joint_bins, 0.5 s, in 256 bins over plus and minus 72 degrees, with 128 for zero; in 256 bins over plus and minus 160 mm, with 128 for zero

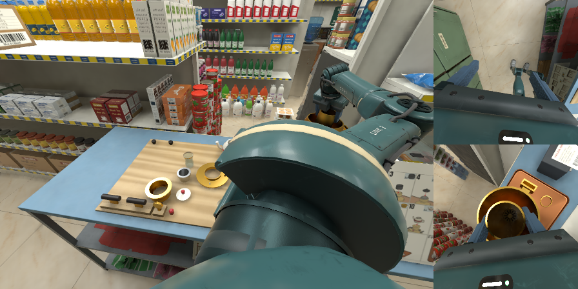R joints 92 127 -87 60 -115 76 54, -67 -859 1046, -22 -41 -89, -88 47 0, 68. L joints -35 126 35 95 118 -83 24, 452 368 1134, 0 0 -100, 0 -100 0, 110. Torso joints 445. Base. Head -63 38. Camera 68 -79 1385, 36 -70 -62, -89 -46 0

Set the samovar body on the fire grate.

129 128 126 127 128 127 128 134 128 128 128 128 128 128 128 255 128 128 128 128 128 128
